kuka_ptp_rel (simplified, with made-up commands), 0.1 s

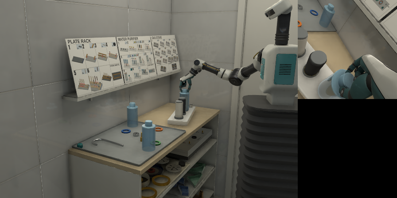R joints 33 51 70 61 -76 -27, 515 -564 199, 0 1 -100, 98 21 0, 18, tips 15 25 124, 16 72 125, 7 44 66, -10 41 58, -21 40 53. Torso joints 425. Base. Camera 376 1602 654, 19 -95 -24, -98 -19 0

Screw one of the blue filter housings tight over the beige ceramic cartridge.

PTP_REL {A1 -2.20, A2 -0.88, A3 3.43, A4 -7.17, A5 0.65, A6 12.05}
GRIP(3.5)
SET_middle({middle_x 0.0, middle_y 1.0, middle_z -1.6})
SET_ring({ring_x -0.9, ring_y 0.5, ring_z -0.5})
SET_little({little_x -0.3, little_y 0.8, little_z -1.1})
